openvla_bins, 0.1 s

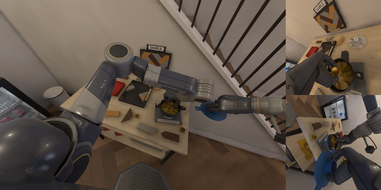R 369 67 482, 8 14 99, -99 -9 9, 45, tips 15 15 124, 23 75 126, 6 75 126, -10 43 56, -22 42 51. L 166 46 551, 0 68 74, 44 66 -61, 25, tips 13 -25 124, 24 -66 126, 6 -65 125, -10 -43 55, -22 -42 51. Base. Head 20 47. Camera 556, 0 -68 -73

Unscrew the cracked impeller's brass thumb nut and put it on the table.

128 128 128 128 128 128 80 128 128 128 128 128 128 128 128 128 128 128 128 128 128 128 128 128 128 129 156 158 82 128 128 128 128 128 128 128 128 128 128 128 128 128 128 128 128 128 128 128 128
